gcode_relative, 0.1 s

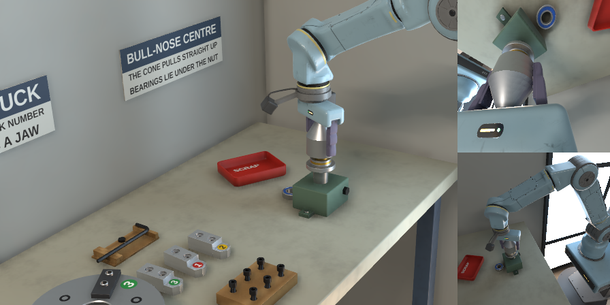R 585 -35 132, 0 0 -100, 89 -46 0, 57. Camera -92 1119 680, 56 -73 -39, -80 -59 -5

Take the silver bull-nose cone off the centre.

G91 G1 X0.5 Y-0.2 Z11.0 A0.0 B0.0 C0.0 S47.6
